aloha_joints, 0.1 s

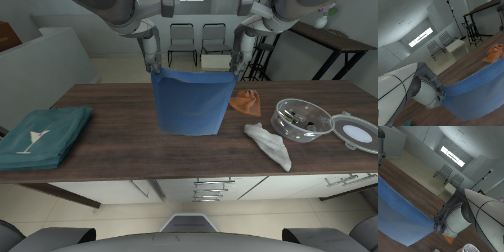R joints 140 73 -109 120 -88 61 -108, 509 -137 1209, 11 3 -99, 99 7 12, 0, tips 16 36 134, 24 50 134, 8 52 135, -11 51 131. L joints 150 63 -118 119 -85 57 -98, 501 94 1208, 12 -3 -99, -99 0 -12, 0, tips 19 -49 130, 19 -66 135, 6 -61 134, -11 -59 131. Torso joints 683. Base. Head 0 49. Camera 133 0 1379, 66 0 -75, 0 -100 0
[2.617, 1.100, -2.068, 2.083, -1.478, 0.989, -1.713, 0.00, 0.019, -0.049, 0.130, 0.019, -0.066, 0.135, 0.006, -0.061, 0.134, -0.011, -0.059, 0.131, 2.444, 1.283, -1.896, 2.096, -1.532, 1.073, -1.893, 0.00, 0.016, 0.036, 0.134, 0.024, 0.050, 0.134, 0.008, 0.052, 0.135, -0.011, 0.051, 0.131, 0.683, 0.000, 0.000, 0.000, 0.001, 0.849]

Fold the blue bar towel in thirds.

[2.617, 1.099, -2.068, 2.083, -1.478, 0.989, -1.712, 0.00, 0.022, -0.076, 0.115, 0.021, -0.041, 0.125, 0.006, -0.051, 0.129, -0.011, -0.059, 0.131, 2.444, 1.283, -1.896, 2.096, -1.532, 1.073, -1.894, 0.00, 0.021, 0.075, 0.114, 0.018, 0.029, 0.123, 0.005, 0.039, 0.128, -0.011, 0.051, 0.131, 0.683, 0.000, 0.000, 0.000, 0.002, 0.849]
